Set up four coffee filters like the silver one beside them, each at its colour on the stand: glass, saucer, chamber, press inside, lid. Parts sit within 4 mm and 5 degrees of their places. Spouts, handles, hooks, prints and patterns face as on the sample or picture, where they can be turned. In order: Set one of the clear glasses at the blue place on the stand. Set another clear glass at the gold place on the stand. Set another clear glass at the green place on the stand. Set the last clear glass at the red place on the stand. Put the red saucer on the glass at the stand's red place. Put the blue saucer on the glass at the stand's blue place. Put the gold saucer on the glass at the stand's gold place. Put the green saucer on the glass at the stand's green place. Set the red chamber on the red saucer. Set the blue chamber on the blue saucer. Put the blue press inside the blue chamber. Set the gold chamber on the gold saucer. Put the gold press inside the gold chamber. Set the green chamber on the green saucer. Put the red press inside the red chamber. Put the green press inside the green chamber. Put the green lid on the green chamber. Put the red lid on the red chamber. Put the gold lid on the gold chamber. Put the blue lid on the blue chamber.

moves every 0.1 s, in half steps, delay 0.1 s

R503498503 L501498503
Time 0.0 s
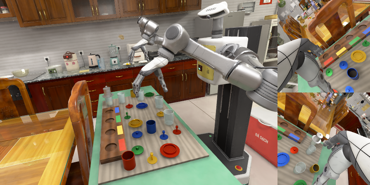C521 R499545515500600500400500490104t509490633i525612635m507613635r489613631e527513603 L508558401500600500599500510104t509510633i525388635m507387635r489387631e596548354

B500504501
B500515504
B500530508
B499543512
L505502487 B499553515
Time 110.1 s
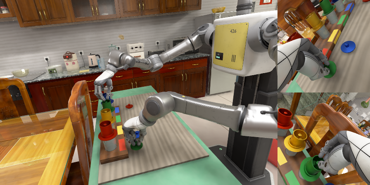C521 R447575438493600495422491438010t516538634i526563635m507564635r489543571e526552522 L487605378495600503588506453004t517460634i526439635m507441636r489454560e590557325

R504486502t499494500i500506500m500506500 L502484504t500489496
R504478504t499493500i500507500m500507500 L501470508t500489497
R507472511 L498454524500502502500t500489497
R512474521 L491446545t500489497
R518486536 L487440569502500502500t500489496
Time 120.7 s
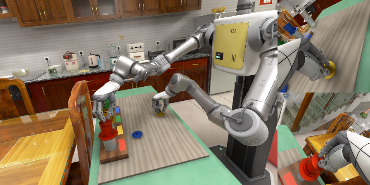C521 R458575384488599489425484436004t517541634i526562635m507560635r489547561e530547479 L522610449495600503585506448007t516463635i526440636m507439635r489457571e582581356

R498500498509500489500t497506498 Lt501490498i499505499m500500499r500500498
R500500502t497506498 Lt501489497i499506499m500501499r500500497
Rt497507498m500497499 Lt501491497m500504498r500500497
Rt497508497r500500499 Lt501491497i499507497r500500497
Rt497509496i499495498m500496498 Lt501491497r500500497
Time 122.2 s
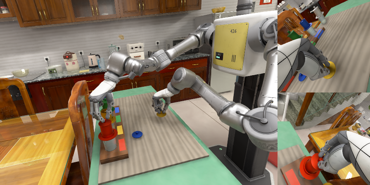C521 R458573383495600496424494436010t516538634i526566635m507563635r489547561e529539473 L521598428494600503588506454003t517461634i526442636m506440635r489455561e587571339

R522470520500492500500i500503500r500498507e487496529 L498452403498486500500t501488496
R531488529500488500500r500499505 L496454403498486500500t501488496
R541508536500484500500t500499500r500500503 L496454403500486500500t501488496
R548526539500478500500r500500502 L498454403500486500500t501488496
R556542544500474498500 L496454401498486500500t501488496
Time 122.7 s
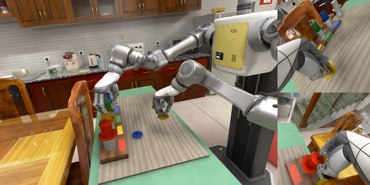C521 R464568388495600496430493429026t515530634i526572635m507572635r489543570e526542483 L520586401494600503593507465003t517460634i526442636m507440635r489453560e598558322

R556550546500470498500 L496456399498484500500t501488496
R552554545500468498500 L496454401500484500500t501488496
R550558541500468498500 L496454401500486500500t501488496
R549562537500468498500 L496456401498486500500t501488496
R543568534500468498500 L498458401498488500500t501489496e547434471
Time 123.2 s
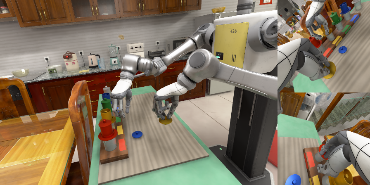C521 R477581399496600495451494413026t515530634i526572635m507572635r489544571e528556500 L518575375494600502597507478003t517460634i526442636m507440635r489453560e612542309

R537572532500472498500 L498458401498488500500t500489496e543432476
R530568525498476498500 L497462409498490500500t500489496
R518558518498482498500 L496468421498492500500t500488496
R511546509500488498500 L498478438500494500500t500488496
R506534505500492500500 L500488458500496500500t500488496
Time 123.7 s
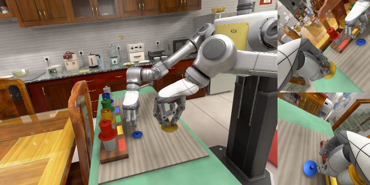C521 R486598405498600494473494404026t515530634i526572635m507572635r489544571e532564510 L517565350494600500599506487003t517461634i526442636m507440635r489453560e623525303

R504518502 L500494476t500488497
R502506502500498500500 L501498492498498500500t500488497
Lt500488496
Lt500488496
Lt500488496
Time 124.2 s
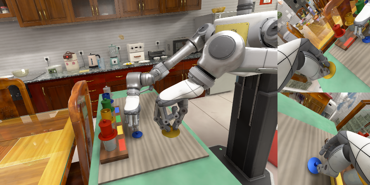C521 R486603406498600494477494403026t515530634i526572635m507572635r489544571e533566510 L517564343494600500599506489003t517461635i526442636m507440635r489453560e626522303

Lt500489496
Lt500489496
R502496502 Lt500489496
Lt500488497
Lt500488497
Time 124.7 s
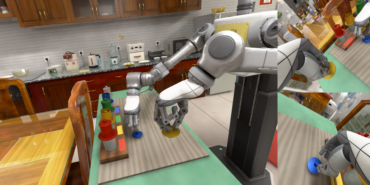C521 R486603405498600494476494403026t515530634i526572635m507572635r489544571e533566510 L517564343494600500599506489003t517461634i526442636m507440635r489453560e626523303

Lt500488497
Lt500488496
R502500502i500499500m500498500 Lt500488496
R502510502t501504500i500496500m500495500 Lt500488496
R502520502 Lt500489496
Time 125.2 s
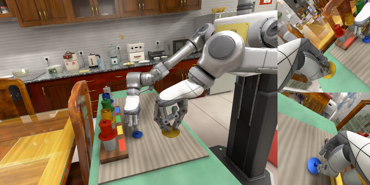C521 R486603405498600494476494403026t515530634i526572635m507572635r489544571e533566510 L517564343494600500599506489003t517460635i526442636m507440635r489453560e626523303

R502526502i500496500m500495500 Lt500489496
R502528502t500503500i500496500m500495500 Lt500489497
R502522502i500496500m500495500 Lt499489497
R502514502t500503500i500496500m500495500 Lt499488497
Rt500503500i500496500m500495500 Lt499488496
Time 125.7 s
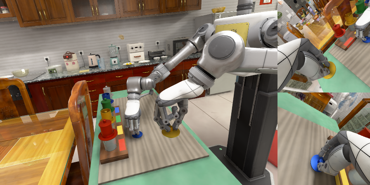C521 R486610405499600494476494403014t516535634i526565635m507564635r489544571e534568509 L517564343494600500599506489003t517461635i526442636m507440635r489453560e626523303

Rt500503500i500496500m500495500 Lt499488496
Rt500503501i500495500m500495500 Lt499488496
Rt500498500i500495500m500499499 Lt499489496
Ri500495500 Lt499489496
Rt501505499i499500500m500497499 Lt499489496
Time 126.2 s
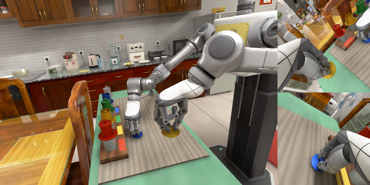C521 R486610405498600494476494403006t516536635i526559636m507559636r489544571e535568509 L517564343494600500599506489003t517461635i526442636m507440635r489453560e626523303

Rt501511498i499499499m500495499r500500499 Lt499489497m500503499
Rt501511498i499500499r500500497 Lt499489497
R502496504t501510497i499497498m500495497 L502496504t499488497
R502486504t501509497i499496498m499494497r500500497 L499486506t499488496
R499470510t501508497r500500497 L493476511t499489496
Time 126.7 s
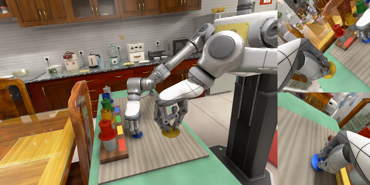C521 R486610405498600494476494403004t516538634i525560635m507558636r489544569e535568509 L517564343494600500599506489004t517461635i526442636m507440635r489453560e626523303

R493450527498504500500t501508498r500500497 L477474528500502502500t499489496i498509497
R487438551498510502500 L459482548t499489496
R481434572496516502500t500508498r500501497 L439490568502504504500t499489496
R473436586496522502500t501510497i499496499 L428496581502506504500t499489496
R469438591496524502500t501511497i499495499m500494497r500501497 L423502587501508506500t499488497
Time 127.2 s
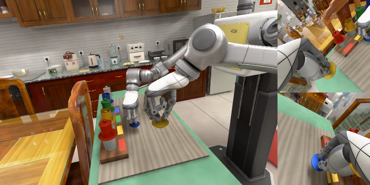C521 R483598415497600493470492405004t516538634i525559635m506558635r489544564e533566518 L508560352493600501599507488003t517461634i526443636m507440635r489453560e613527305

R464442593496526504500t501512497m500493497 L423506587501508506500t499488497i498508497
R459442588496528504500t500512497i499495498r500501498 L425510585501508508500t499488497
R451444586496530504500t500512497 L425510583501508508500t499488496
R442448581496530504500t500512496r500501499 L425512583501510508500t499488496
R436450576496530504500t500510497i499496499 L423514583501510508500t499488496
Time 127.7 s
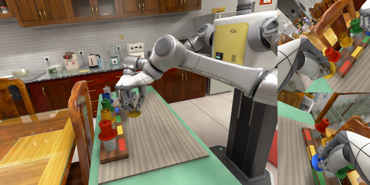C521 R472583438492599490448487416004t517539635i526559635m507558636r489546561e534563535 L487562374488599503597512481003t517461635i526443636m507440635r489453560e588538318

R430450571496528504500t500508497m500494497 L423514585501508508500t499489496
R427450569496526504500t500508498i499496499 L423514583501508508500t499489496
R425456567496526504500t500508498 L425516583501508508500t499489496
R427464563496524504500t500509497m499494497 L428518579501506508500t499489496e436508574
R436478554496518504500t500511496m499493496 L435518570501506508500t499489496e445504569
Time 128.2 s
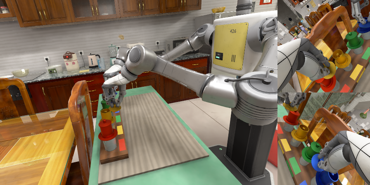C521 R453571456486598488429482432004t516538635i525559635m507558636r489546560e532557542 L466566396484599505595517473003t517461634i526443636m507440635r489453560e568544336

R449492543498512504500t500512496i499496498 L446518559t499489496e457510564
R469508527500508502500t500512496 L464518541502502504500t499489497e471512549
R487516513500506502500t500512496 L478514522502502504500t499489497
R498512502t500508498i500497499m499494497 L491506507t499489497
Rt499508498 Lt499488496
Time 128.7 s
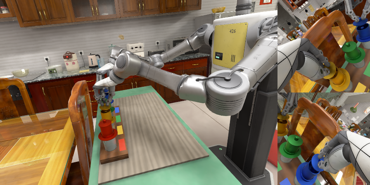C521 R441570466484598487422479441004t517538634i525559635m507557635r489546560e532555543 L453571410481598506593520469003t517461634i526443636m507440635r489453560e558545350

Rt499508498 Lt499489496
Rt499508497 Lt499489496
R502498500t499508497 Lt499489496
Rt499508497i499498499 Lt499489497
Rt499508498 L502498496t499489497
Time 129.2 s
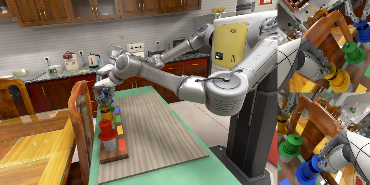C521 R441571466483598487422479441004t517538634i526559635m506557635r489546560e532556543 L453571411480598507593521469003t517461634i526443636m507440635r489453560e558545350

R502498498t499508498 Lt499489497
Rt499508498 Lt499489496i497508496
Rt499508498 Lt499489496
Rt499508498 Lt499489496
Rt499508498 Lt499489497
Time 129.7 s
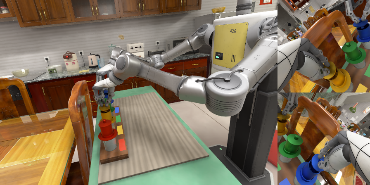C521 R441571466483598487422479441004t516538634i526559635m506557635r489546560e532556542 L453571410480598507593521469003t517461634i525443635m507440635r489453560e559545350

R504500500t499508498 L504500500t499489497
R504508502t499508497 L504504500t498489497
R504512502t499508497 L502508500t498488497
R504512502t499508498m500494497 L502512500t498488497
R504510502t499508498 L504510498t498488496
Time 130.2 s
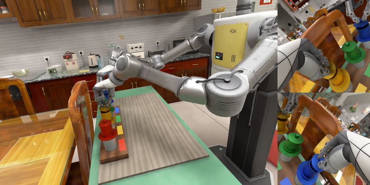C521 R441572467483598487422479441004t517538634i526559635m506557635r489546560e532557543 L453572410480598507593521469004t517461635i525443635m507440635r489453560e559546350

R508508503t498508498 L508508497t498489496
R508504501504500496500t498508498 L508506499499500494500t498489496
R502506498509502487500t498508497 L502506500495500485500t498489496
R494504495512500483500t498508497 L494504503494500481500t498489497
R494504495512500485500t498508498 L492502503494500481500t498489497
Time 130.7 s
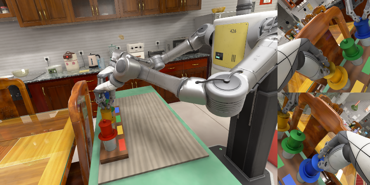C521 R442575467487599490421484441004t516538634i526559635m506557635r489546560e532556542 L454575410484599505594516469003t517461634i525443635m507440635r489453560e558545351

R498500498509500489500t498508498 L496500502495500487500t498489497
Rt498508498 L502498500497500494500t498489496
Rt498509497i499497499m500493497 Lt498489496
Rt498509497 Lt498489496
R502500498t498511497i499496499 Lt498489497
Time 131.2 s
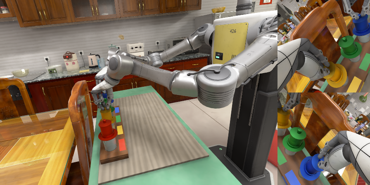C521 R441576467495600497420494440004t516538634i526559635m507557635r489546560e528552538 L453576410495600502595506469003t517461634i525443635m507440635r489453560e554541355

Rt499505498i500498499m500496498 Lt499494498i499504498m500501499
Rt500501500i501500500m499500500 Lt500499500i500500501m500500501
Rt500499500i500501500m500501500 L502500500500502500500t500501500i500499500m500499500
hold
R502494500t500499500i499502500m500501500 L502494500t500501500i500499499m500499500
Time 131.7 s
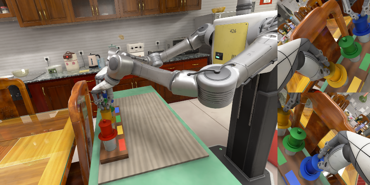C521 R441576467495600497420494440006t516537634i526559635m506558635r489546560e528552538 L453576410494600502595506468006t516462635i525441636m507439636r489453560e554541355

R504484500t500499500i500502500m500502500 L502480498t500501500m500498500
R510470505t499495500i500506500m500506500r500500501 L509460495t499505500i500495500m500494500
R521456512t499493500i500509500m500512500r500498505e496480518 L520442486t499507500i500488500m500490500r500502505
R536450526t498490500i500511500m500513500r500497507 L535430475t499509500i500486500m500489500
R551448537t498490499i500512500m500513500r500498507 L550426461t498510499i500488500m500490500r500501506
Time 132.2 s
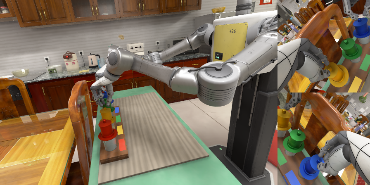C521 R442571468495600496420494440017t515532634i526566635m507565635r489545562e528550540 L454569409494600502595506468017t516467635i525435635m507433635r489454561e554538352

R562454544t498490499i500511500m500511500r500500505 L563432452t498511499i500490500m500490500r500501506
R565460549t498491500i500510500m500510500r500500504 L568436447t498511500i500490500m500490500
R562470546 L570442445t499506500r500501504e545474436
R552478539t500498500 L570448443r500501502e546472438
R539490528 L566456446500498498500e546478446
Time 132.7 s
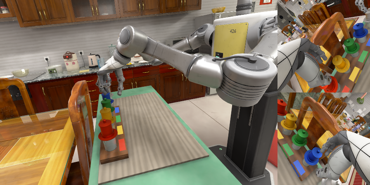C521 R457560479494600496420493440049t513518634i526582635m507583635r489543571e534548556 L469552397493600502594507468049t513482634i526417635m507417635r489456570e563531336

R526500519 L557464453e541482456
R515504510 L546476464
L531490475
L517500488
L509500495
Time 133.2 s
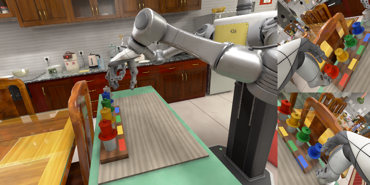C521 R463559483495600496420494440049t513518634i526583635m507584635r489543571e537549561 L482544386494600502595506469050t513482634i526416635m507416635r489457571e574527325

hold
hold
hold
hold
hold
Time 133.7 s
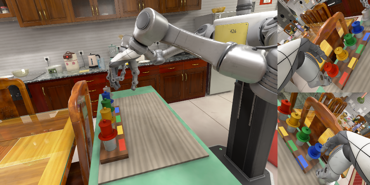C521 R463559483495600496420494440049t513518634i526583635m507584635r489543571e537549561 L483544385494600502595506469050t513482634i526416635m507416635r489457571e575527324

hold
hold
hold
hold
